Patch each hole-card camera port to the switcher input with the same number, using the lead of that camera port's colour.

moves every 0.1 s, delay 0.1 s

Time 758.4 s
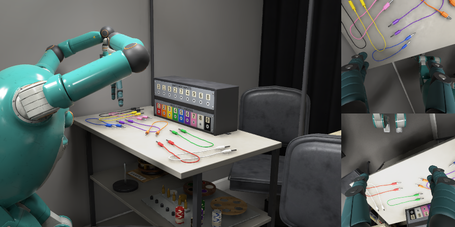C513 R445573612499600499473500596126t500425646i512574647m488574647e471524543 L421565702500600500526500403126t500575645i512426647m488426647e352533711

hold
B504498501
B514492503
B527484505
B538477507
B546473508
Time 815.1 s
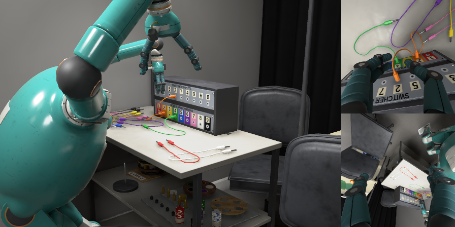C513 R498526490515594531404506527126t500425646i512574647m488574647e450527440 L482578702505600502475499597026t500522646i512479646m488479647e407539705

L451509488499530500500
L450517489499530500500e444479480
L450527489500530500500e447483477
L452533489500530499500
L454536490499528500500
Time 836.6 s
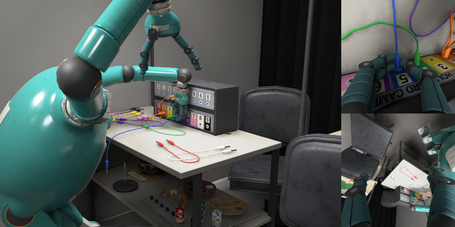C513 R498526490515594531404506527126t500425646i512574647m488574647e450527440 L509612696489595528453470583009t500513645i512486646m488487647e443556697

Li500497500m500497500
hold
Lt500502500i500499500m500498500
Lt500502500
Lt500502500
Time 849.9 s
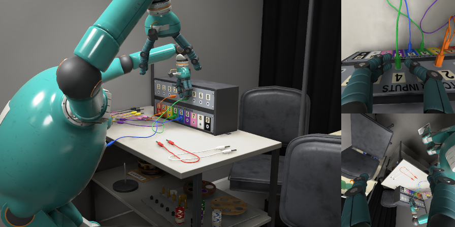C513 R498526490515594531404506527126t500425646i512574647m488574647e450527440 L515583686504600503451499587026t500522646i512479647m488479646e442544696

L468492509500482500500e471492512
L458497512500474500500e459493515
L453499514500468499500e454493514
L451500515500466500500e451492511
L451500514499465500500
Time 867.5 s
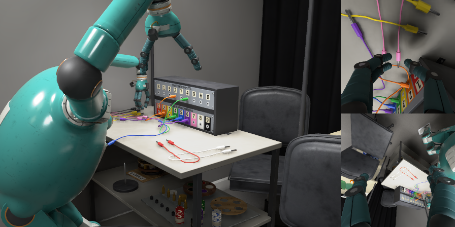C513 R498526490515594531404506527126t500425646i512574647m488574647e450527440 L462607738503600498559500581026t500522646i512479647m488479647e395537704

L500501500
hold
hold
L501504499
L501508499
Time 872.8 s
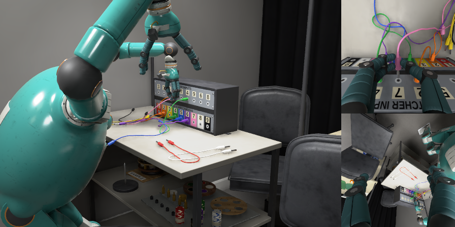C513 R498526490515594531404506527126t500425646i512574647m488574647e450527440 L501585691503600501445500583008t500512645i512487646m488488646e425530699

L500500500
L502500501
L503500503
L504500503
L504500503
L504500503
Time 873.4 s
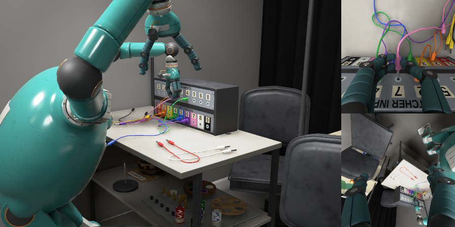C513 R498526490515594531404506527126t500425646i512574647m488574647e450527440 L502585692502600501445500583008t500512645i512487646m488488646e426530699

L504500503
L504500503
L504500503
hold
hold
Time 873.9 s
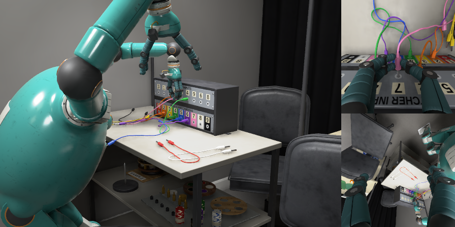C513 R498526490515594531404506527126t500425646i512574647m488574647e450527440 L504585693502600501445500583008t500513645i512487646m488488646e428530698

hold
L504499503
L507500505
L509500506501500500500
L509500507t500476487i500520490m500520490
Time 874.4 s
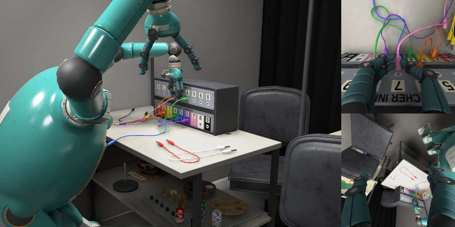C513 R498526490515594531404506527126t500425646i512574647m488574647e450527440 L506585694502600501445500583008t500512645i512487646m488488646e430530698

L509500507t500474485i500522489m500522489
L510500507t500471483i500525487m500524487
L510500508
L509500507
L507500505
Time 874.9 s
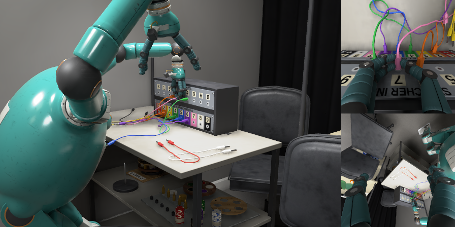C513 R498526489515594531404506527126t500425646i512574647m488574647e450527440 L509585697502600502445500584007t500512645i512487646m488488646e434531697

Lt500470482i500524488m500524488
hold
hold
L502501501
L499501499
L499501499
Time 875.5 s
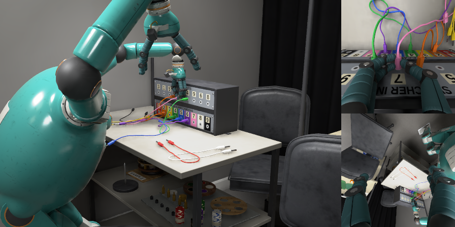C513 R498526489515594531404506527126t500425646i512574647m488574647e450527440 L509585697501600502445499584007t500512645i512487646m488488646e434531697

L499500499
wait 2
Lt500484493i500512495m500513495
Lt500500501i500501500m500501500
Lt500501500i500499500m500499500
L499501499t500502500i500497500m500497500
Lt500503499i500497500m500497500
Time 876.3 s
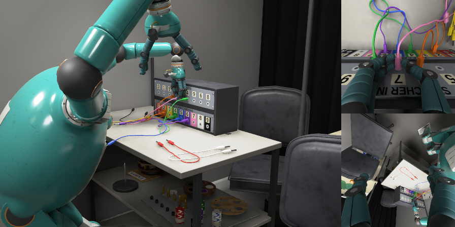C513 R498526490515594531404506527126t500425646i512574647m488574647e450527440 L509585697503600502445500583011t500515646i512486647m488486647e433531697

Lt500502499m500497500
hold
Lt500501500m500498500
L500498500t500505501i500496500m500495500
L500494500
L499489501
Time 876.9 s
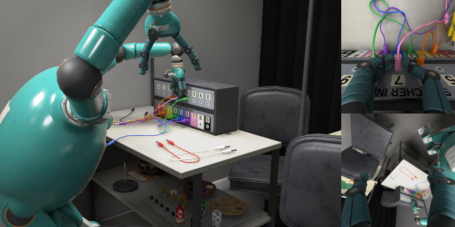C513 R498526490515594531404506527126t500425646i512574647m488574647e450527440 L509585697502600502445500583019t500518645i512483647m488482647e433531697

L497483503t500502500i500498500e498492498
L490483510
L480489519
L471496528
L465499534
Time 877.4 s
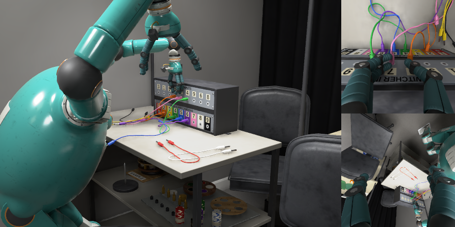C513 R498526489515594531404506527126t500425646i512574647m488574647e450527440 L504578701503600502445500583026t500522646i512479647m488479647e428529698

L461504536
L461509536
L461519536500497501500
L461530536500494501500
L463537535500489500500
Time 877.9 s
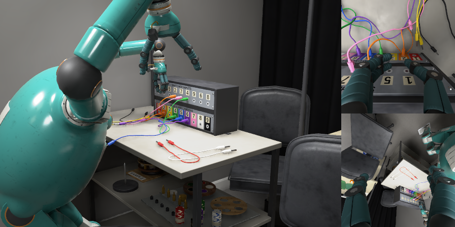C513 R498526490515594531404506527126t500425646i512574647m488574647e450527440 L484582720502600502443500582026t500522646i512479647m488479647e410533703

L465539533500482500500
L472538527500481500500
L481536518501486500500
L490528509501492500500
L497516503
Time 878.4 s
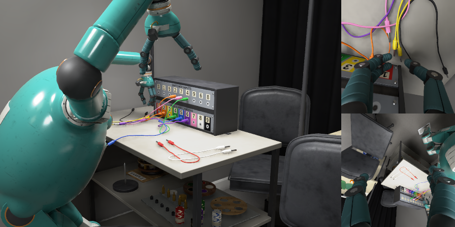C513 R498526490515594531404506527126t500425646i512574647m488574647e450527440 L467602736502600502423500564026t500522646i512479647m488479647e398537704

L499507500500499500500
hold
L500501500
hold
hold
L502502502500497500500t500495500i500505500m500505500
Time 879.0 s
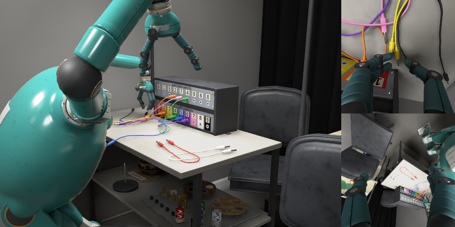C513 R498526490515594531404506527126t500425646i512574647m488574647e450527440 L467607737502600503421500562026t500522646i512479647m488479647e398537704

L503505505500494499500
L503511506500493499500t500497499i500502499m500503499
L503515505500494500500t500488496i500509497m500510497
L502517503t500495499i500504499m500504499
L501517501501499500500t500490497i500508498m500508498e505500500
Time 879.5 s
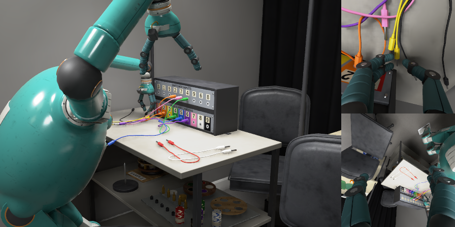C513 R498526490515594531404506527126t500425646i512574647m488574647e450527440 L468612739502600502416500554014t500516644i512484646m488485646e401538705

L500515500t500505502i500497501m500496501e504499500
L501512499i500496502
L500510500
L499507500m500498501
L498506501i500498501
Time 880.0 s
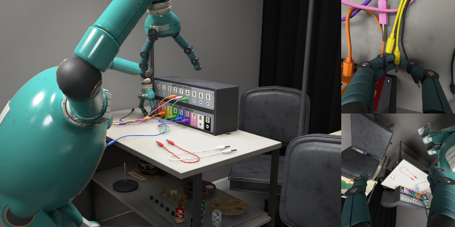C513 R498526489515594531404506527126t500425646i512574647m488574647e450527440 L469619739502600503415500553013t500516645i512485646m488485646e403539705

hold
hold
Lt500497500i500503501m500504500
Lt500496500m500505500
Lt500501500i500504500m500505500
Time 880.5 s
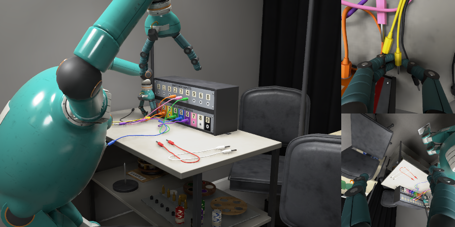C513 R498526489515594531404506527126t500425646i512574647m488574647e450527440 L468620739502600503415500553014t500516645i512485646m488485647e403539705

Li500499500m500505500
Lt500488495i500509496m500509496
Lt500475489i500518493m500517492
Lt500468481i500524488m500523487
Lt500470482i500523489
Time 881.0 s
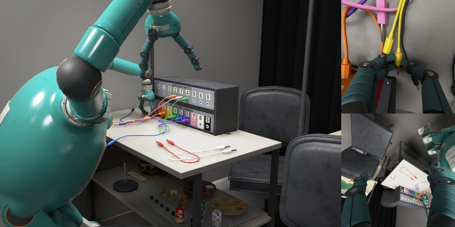C513 R498526490515594531404506527126t500425646i512574647m488574647e450527440 L468620739502600503415500553008t500514645i512487646m488490646e403539705

hold
hold
L499496500
L499489500
L499477499t500474485i500522490m500520490
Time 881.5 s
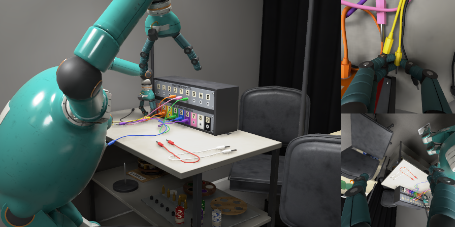C513 R498526490515594531404506527126t500425646i512574647m488574647e450527440 L468620739502600503415500553006t500512644i512488646m488490646e403539705

L498466497t500479489i500517493m500516492
L494461492500502500500t500480490m500515493
L490461487499505500500
L488461482499507500500t500478489i500518492m500517492
L490461480500508500500
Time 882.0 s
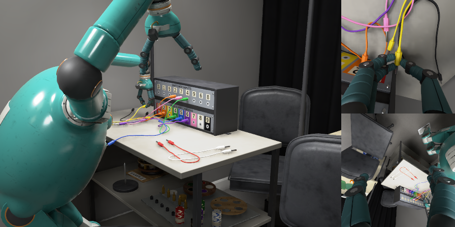C513 R498526490515594531404506527126t500425646i512574647m488574647e450527440 L465602736502600503417500557006t500512644i512487646m488490646e396536704

L499464483500509500500t500475487i500520491m500519491
L509470487500510500500t500473484i500523489m500521489
L517482497500509500500i500522489
L521493506500509500500t500479489i500518492m500516492
L519500510500508500500t500480490i500517493m500516493
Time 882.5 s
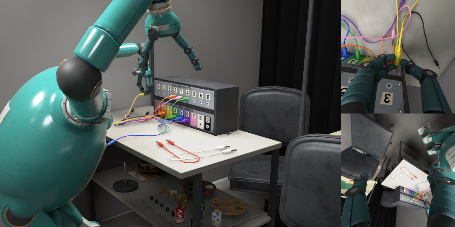C513 R498526490515594531404506527126t500425646i512574647m488574647e450527440 L467584729504600504428500570006t500512644i512487646m488490646e394535703

L516503510500507500500
L510503507500505500500
L505501503
L502500501
hold
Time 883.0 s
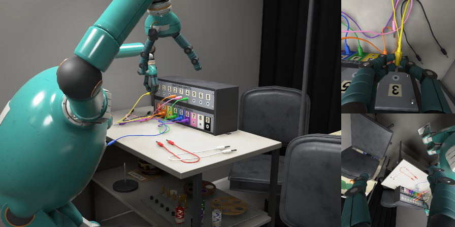C513 R498526490515594531404506527126t500425646i512574647m488574647e450527440 L474585733504600503436500577006t500512644i512487646m488490646e402535704

hold
hold
L501500501
L502500502
L503500503
L504500503
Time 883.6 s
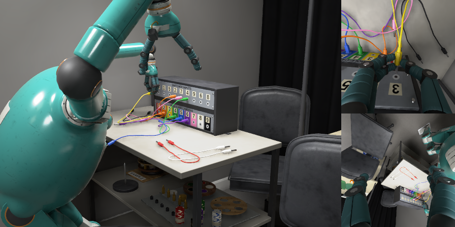C513 R498526490515594531404506527126t500425646i512574647m488574647e450527440 L475585733504600503436500577006t500512644i512487646m488490646e403535704

L504500503
L504500503
L504500502
L504500503e504496498
L504500503
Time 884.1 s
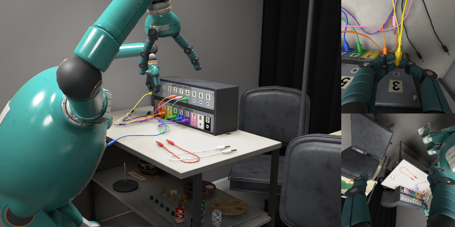C513 R498526490515594531404506527126t500425646i512574647m488574647e450527440 L477585735504600503436500577006t500512644i512487646m488490646e406535704

L504499503
hold
L501500500
hold
L500500500
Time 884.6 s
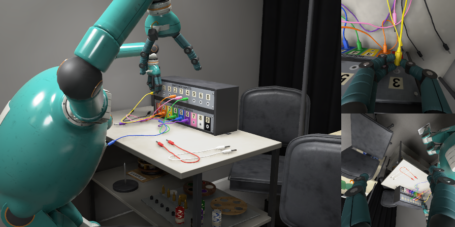C513 R498526490515594531404506527126t500425646i512574647m488574647e450527440 L478585736504600503436500577006t500512645i512487646m488490646e408533703

hold
L501500501500501500500
L503500502500503500500
L505500503500503500500
L505500504500503500500t500478488i500519492m500517492
L505500503t500475486i500521490m500519491
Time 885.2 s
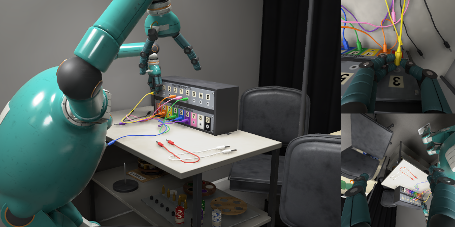C513 R498526490515594531404506527126t500425646i512574647m488574647e450527440 L479585737504600503439500579006t500512645i512487646m488490646e409533703

L503500501501501499500t500473483i500523488m500521489
Lt500472483i500524488m500522489
L502500500500501500500
hold
hold
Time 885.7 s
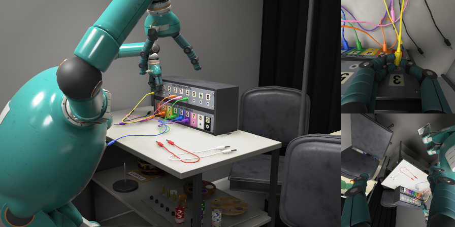C513 R498526490515594531404506527126t500425646i512574647m488574647e450527440 L480585737504600503440500580005t500512644i512487646m488490646e410533703

L501500500
L499500499t500473484i500523489m500520490
L498500499t500486494i500512496m500510496
Lt500501500i500500501m500500501
L499500499t500502500i500499500m500499500
Lt500502499i500498499m500498499
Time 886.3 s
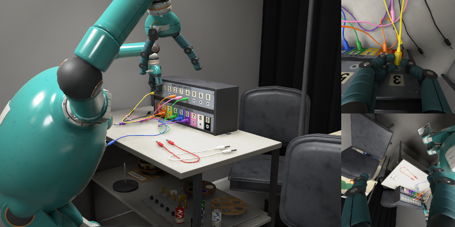C513 R498526490515594531404506527126t500425646i512574647m488574647e450527440 L480585737504600503440500580007t500513645i512486647m488489647e410533703

Lt500503499i500497499m500496499
Lt500506500i500494500m500491500
Lt500506501m500490500
hold
Li500499500m500497500
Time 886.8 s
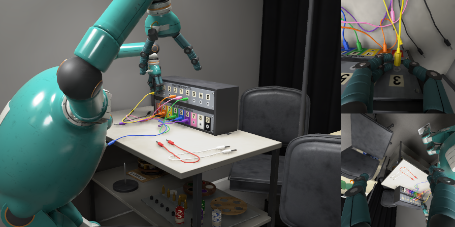C513 R498526490515594531404506527126t500425646i512574647m488574647e450527440 L479585737504600503441500580022t500520645i512480646m488480646e409534703

Lm500500501
hold
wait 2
L497501497500501500500
L494501495500503500500
L494501495499504501500
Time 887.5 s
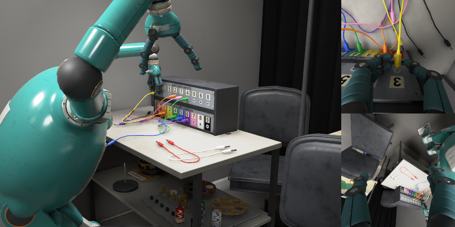C513 R498526490515594531404506527126t500425646i512574647m488574647e450527440 L479585737504600503441500581024t500521645i512480646m488479647e409534703

L495500496499503501500
L497500497
L499500499
hold
Lt500497500i500504500m500505499
Lt500496500i500505500m500506499
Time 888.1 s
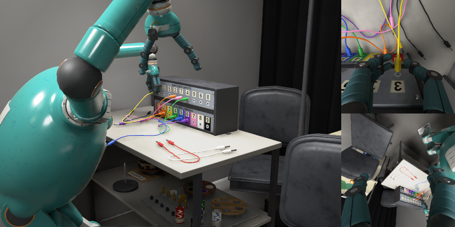C513 R498526490515594531404506527126t500425646i512574647m488574647e450527440 L477585735503600502444500583024t500521645i512480646m488479647e406534703

Lt500496500m500505500
Lt500496500i500505500m500504500
Lt500496500i500505500m500504500
Lt500496500i500505500m500505500
Lt500501500i500505500m500500501
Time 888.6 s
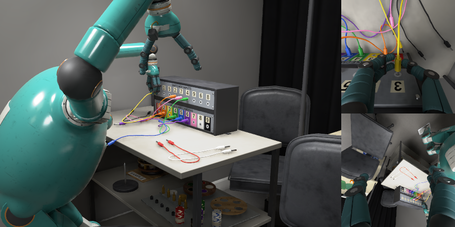C513 R498526490515594531404506527126t500425646i512574647m488574647e450527440 L477585735503600502444500583012t500515645i512486647m488486647e406534703

Lt500495498i500504498m500504498
Lt500482492i500512494m500514494
Lt500472485i500520490m500521490
Lt500479489i500515493m500517492
Lt500479489i500517493m500518492
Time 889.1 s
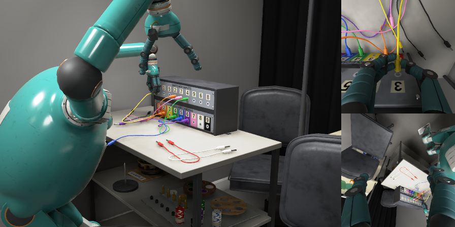C513 R498526490515594531404506527126t500425646i512574647m488574647e450527440 L477585735503600502444500583007t500512644i512489646m488487646e406534703

Li500517492m500519491
Lt500478489i500518492
Lt500478488m500520491
L501500501t500477487i500519491
L504500503m500521490
L507500505t500475486i500521490m500523489
L509500507t500472484i500523489m500525488
L511500508i500523488m500525487
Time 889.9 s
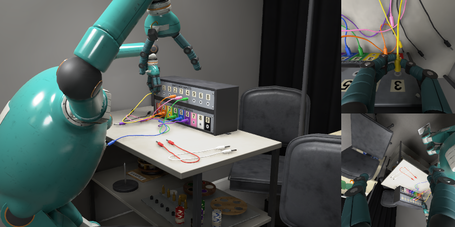C513 R498526489515594531404506527126t500425646i512574647m488574647e450527440 L477585735503600502444500583007t500512644i512489646m488487646e408534703

L511501508
L510501507t500472483m500524488
L508501506
hold
hold
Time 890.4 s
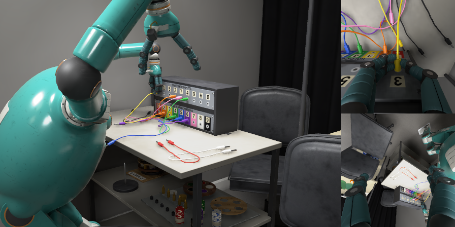C513 R498526489515594531404506527126t500425646i512574647m488574647e450527440 L479585737502600501445500583006t500512644i512489646m488487646e412534703

L503501502
L499501499
L498501499
L499501499
hold
